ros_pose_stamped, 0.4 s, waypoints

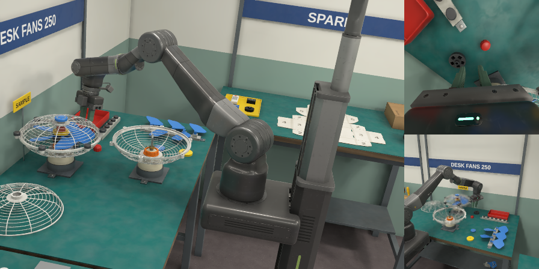R 703 -296 104, 8 15 -98, -86 50 1, 29. Base. Camera 60 1419 865, 10 -92 -39, -98 -15 12
pose: {position: {x: 0.7032, y: -0.2957, z: 0.1042}, orientation: {x: -0.496, y: 0.864, z: 0.046, w: 0.075}}
gripper: {position: 0.0294}
base: {forward: 0.0000, left: 0.0000, turn_left: 0.000}

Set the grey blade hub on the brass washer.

pose: {position: {x: 0.7529, y: -0.3167, z: 0.0828}, orientation: {x: -0.496, y: 0.862, z: 0.052, w: 0.089}}
base: {forward: -0.0002, left: 0.0002, turn_left: 0.000}
